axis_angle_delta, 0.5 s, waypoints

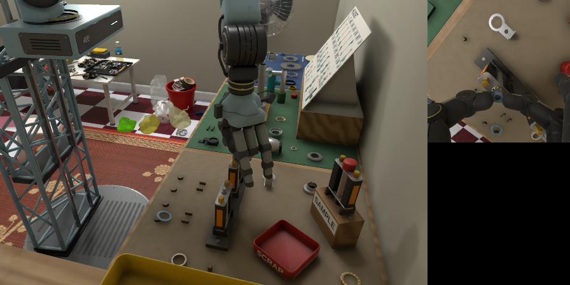R 614 -236 892, -1 1 -100, 56 -83 -1, 12, tips 0 -20 158, 30 94 177, 0 15 160, -30 104 173. Base. Camera 635 -916 1359, -10 84 -54, 99 12 0

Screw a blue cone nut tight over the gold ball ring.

position: 0.0 0.1 -0.3; rotation: 0.00 -0.01 1.00 48.3; gripper: 1.9; thumb: 0.0 -0.4 0.0; index: 0.0 0.4 -0.2; middle: 0.0 0.5 0.0; ring: 0.0 0.1 -0.1
base: 0.0 0.0 0.0
